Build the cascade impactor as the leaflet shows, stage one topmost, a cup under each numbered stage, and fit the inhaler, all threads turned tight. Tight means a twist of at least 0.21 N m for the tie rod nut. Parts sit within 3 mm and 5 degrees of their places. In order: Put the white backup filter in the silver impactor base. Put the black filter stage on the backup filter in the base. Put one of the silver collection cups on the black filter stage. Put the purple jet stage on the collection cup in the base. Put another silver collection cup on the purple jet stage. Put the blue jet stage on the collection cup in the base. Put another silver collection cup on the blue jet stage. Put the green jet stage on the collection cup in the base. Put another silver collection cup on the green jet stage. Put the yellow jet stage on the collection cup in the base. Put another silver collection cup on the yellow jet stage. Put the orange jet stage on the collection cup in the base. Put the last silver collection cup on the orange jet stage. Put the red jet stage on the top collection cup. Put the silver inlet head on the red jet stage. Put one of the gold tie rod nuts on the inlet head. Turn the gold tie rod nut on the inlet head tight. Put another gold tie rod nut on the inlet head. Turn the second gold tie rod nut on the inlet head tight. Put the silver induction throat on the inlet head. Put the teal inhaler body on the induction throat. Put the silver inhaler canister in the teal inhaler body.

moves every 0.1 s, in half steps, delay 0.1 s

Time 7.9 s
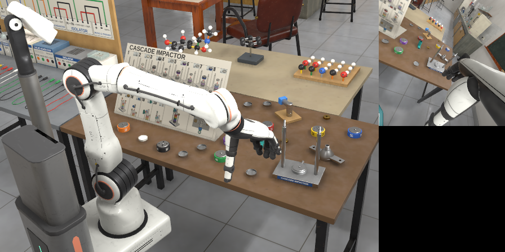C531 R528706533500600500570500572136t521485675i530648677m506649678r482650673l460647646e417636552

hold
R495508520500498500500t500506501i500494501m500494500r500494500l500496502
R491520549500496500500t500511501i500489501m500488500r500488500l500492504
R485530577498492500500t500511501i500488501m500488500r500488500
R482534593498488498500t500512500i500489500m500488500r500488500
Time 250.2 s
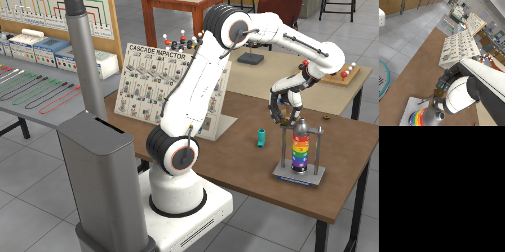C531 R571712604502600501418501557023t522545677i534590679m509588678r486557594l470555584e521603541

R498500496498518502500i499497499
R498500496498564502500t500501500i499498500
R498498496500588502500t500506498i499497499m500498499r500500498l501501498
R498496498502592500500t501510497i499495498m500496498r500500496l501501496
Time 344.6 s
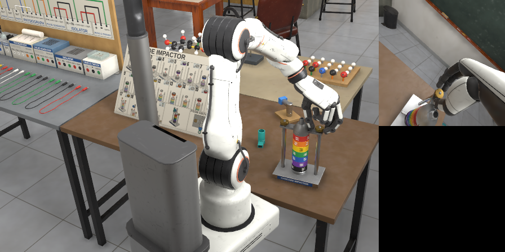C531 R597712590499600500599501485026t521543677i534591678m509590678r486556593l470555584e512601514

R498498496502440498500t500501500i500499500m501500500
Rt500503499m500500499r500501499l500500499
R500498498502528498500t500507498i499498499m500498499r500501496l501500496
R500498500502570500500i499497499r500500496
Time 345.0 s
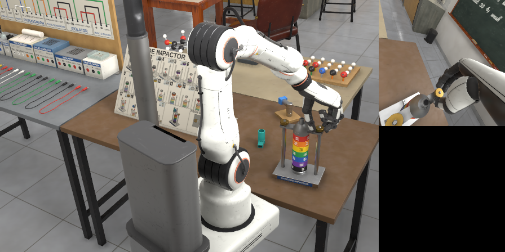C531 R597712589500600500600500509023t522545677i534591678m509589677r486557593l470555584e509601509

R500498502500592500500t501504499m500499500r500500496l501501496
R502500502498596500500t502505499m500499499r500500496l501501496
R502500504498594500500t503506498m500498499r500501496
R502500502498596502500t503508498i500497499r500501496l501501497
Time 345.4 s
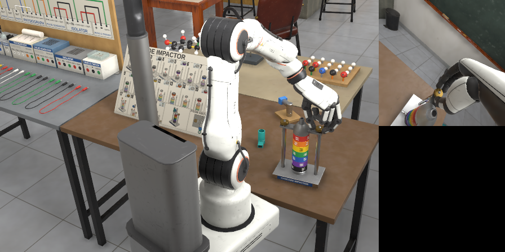C531 R597712590501600501578500437021t520546676i533589678m509587677r486557587l470556578e519603526

R504500502498596502500t504509497m500498499r500501496l500501497
R504502500498598502500r500501496l500501497
R504502498498596502500t504510498i499496499m500496499r500501496l500501497
R502504498500592502500t502507498i499497499m500497499
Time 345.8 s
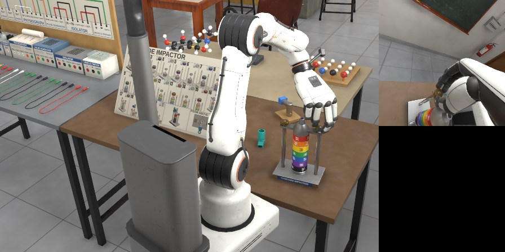C531 R597711590502600500525500403019t521547675i534589677m509587676r486558583l470558575e531609543

R502504498500564502500t501502500i500499500m500499500r500500501l500500501
R502504496500530504500t501499500i500501500m500501500
R500504496500512502500t502498500i500502500m500502500
Rt503498500i500503500m500503500r500500501
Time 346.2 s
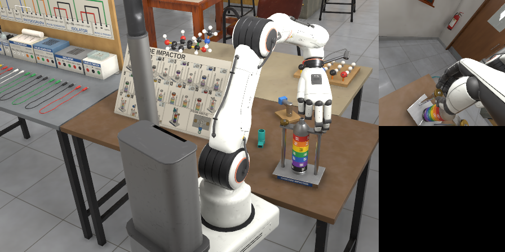C531 R597711590501600500486500401021t518546676i534589677m509588677r486558583l469558575e537612547

Rt502499500
Rt502500500i500501500
R500498498500494500500
R500498498500460500500i500499500
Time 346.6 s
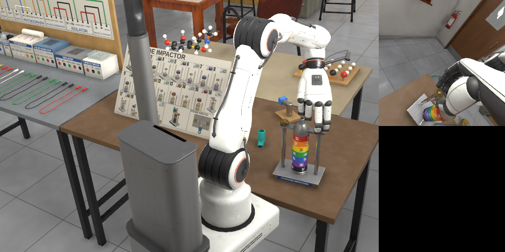C531 R598712590501600500487500401026t520544676i534591677m509590677r486558584l469558575e537612547

R498498496500418500500
R496498496502396500500t501501500
R496496496502392500500
R496496496500390500500
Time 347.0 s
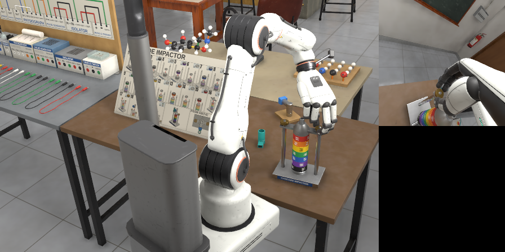C531 R598712590500600500545501411026t521543676i534591677m509590677r486558584l469558575e525605535

R496496496500390498500
R498496496502394498500t499502499
R498496496502400498500
R498496496504412498500
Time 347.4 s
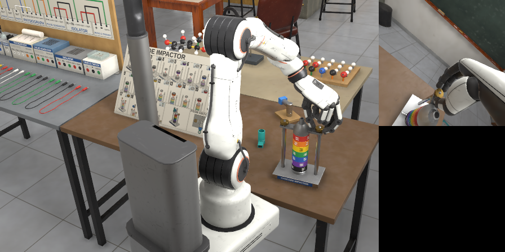C531 R597712590499600499598501480026t521543676i534591677m509590677r486558584l469558575e513601515

R498498498504424498500
R500498498504432498500
R500498498502444498500
R500496496502454498500t500500501
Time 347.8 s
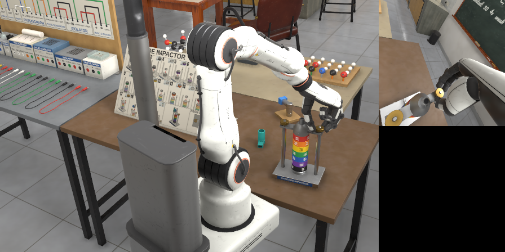C531 R597712589499600499595501532025t521545675i534591678m509590677r486558584l469558575e505602506

R500496498504460500500
R500496498504466500500
R500498498502470500500
R500498498502470500500
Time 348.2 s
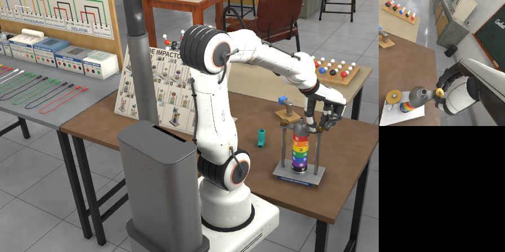C531 R597712589500600499584501554025t521544676i534591678m509591677r486558584l469558575e503602506

R502498498502470500500
R502498498502470500500
R500500498502470500500
R500500500502468500500
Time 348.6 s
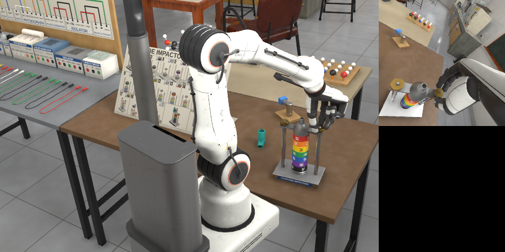C531 R597712589500600499569500572025t521544676i534591678m509591677r486558584l469558575e503602507

R500498500502466502500
R502498498500462502500
R502498498502458502500
R500500500502452500500
